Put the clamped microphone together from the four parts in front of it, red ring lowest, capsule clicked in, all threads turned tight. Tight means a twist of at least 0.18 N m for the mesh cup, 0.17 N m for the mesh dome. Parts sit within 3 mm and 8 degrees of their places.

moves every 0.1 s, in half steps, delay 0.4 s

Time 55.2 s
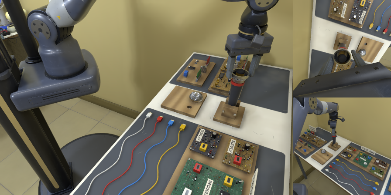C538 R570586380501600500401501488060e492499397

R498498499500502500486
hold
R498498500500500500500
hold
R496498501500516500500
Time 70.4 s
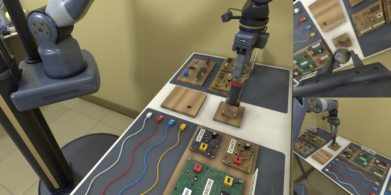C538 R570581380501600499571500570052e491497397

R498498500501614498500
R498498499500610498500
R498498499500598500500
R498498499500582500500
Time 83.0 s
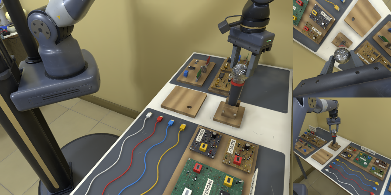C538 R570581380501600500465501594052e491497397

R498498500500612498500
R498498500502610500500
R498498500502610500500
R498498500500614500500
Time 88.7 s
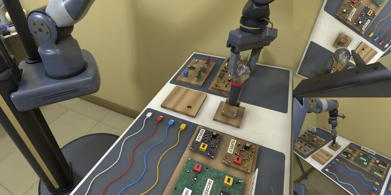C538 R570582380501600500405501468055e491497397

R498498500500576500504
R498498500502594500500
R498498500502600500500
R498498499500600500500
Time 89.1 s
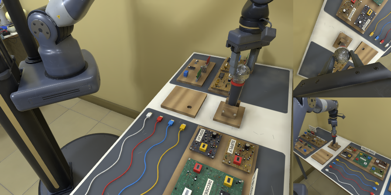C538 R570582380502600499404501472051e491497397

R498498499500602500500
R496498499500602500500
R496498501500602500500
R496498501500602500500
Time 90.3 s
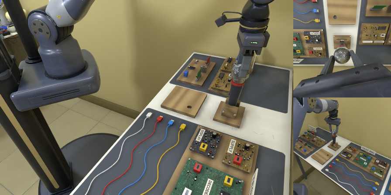C538 R570582380501600500532500595051e491497397

R496498501500602500500
R498498500500604500500
R498498500500604498500
R498498500501602498500
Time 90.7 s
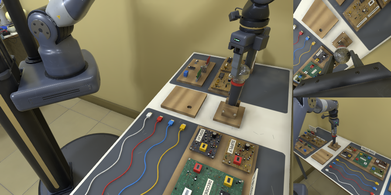C538 R570582380501600500589499546051e491497397

R498498500502594500500
R498498500500584500500
R498498500500568500500
R498498500500554500500
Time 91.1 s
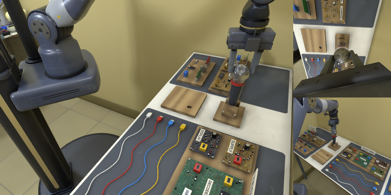C538 R570582380501600499596499472051e491497397

R496498501500536498500
R496498501500524498500
R496498501500514500500
hold
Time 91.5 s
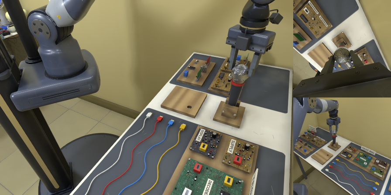C538 R570582380501600500562499422051e491497397

hold
R498498500500502500534
hold
hold
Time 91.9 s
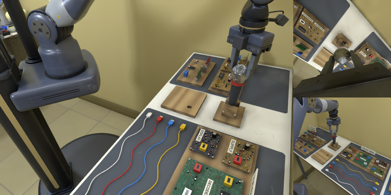C538 R570582380502600500547499412051e491497397

hold
hold
hold
R498496500
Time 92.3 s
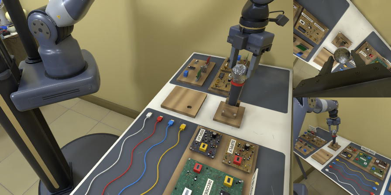C538 R570582380501600499546499411063e491497397

R498486500
R496472501
R492454500
R486436502
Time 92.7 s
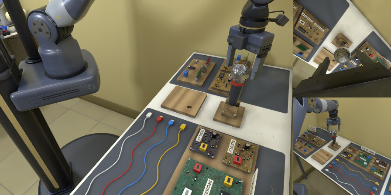C538 R570582380501600499545499411085e491497397

R476424504
R465428509
R461440510
R463456507
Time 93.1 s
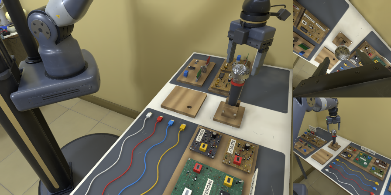C538 R569577380501600499545499411085e489495397

R470472505
R480484503
R488492503
hold
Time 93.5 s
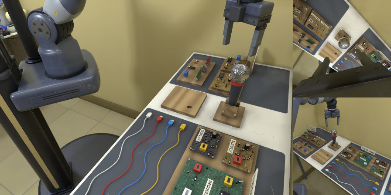C538 R563562381502600499545499411085e482486399

R498500500
hold
hold
hold
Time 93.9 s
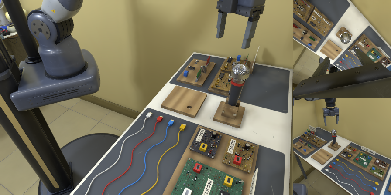C538 R559558382502600499545499411085e478481400

hold
hold
hold
hold
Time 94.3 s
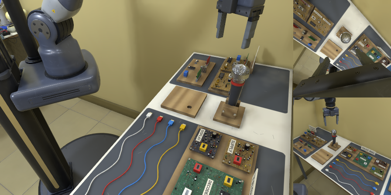C538 R559558382501600499545499411085e478481400

hold
hold
hold
hold
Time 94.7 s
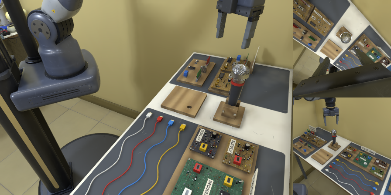C538 R559558382501600499545499411085e478481400

done
